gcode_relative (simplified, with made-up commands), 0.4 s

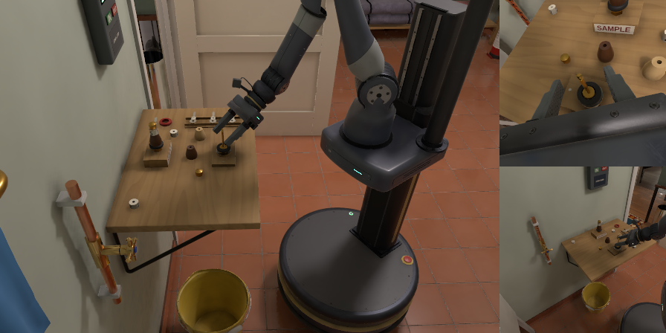R 461 -201 77, 81 -5 -58, -6 -100 1, 62. Base. Camera 950 648 783, -43 -63 -65, -82 57 -1

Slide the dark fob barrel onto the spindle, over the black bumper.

G91 G1 X42.7 Y-26.9 Z24.6 A0.3 B8.2 C11.8 S61.8
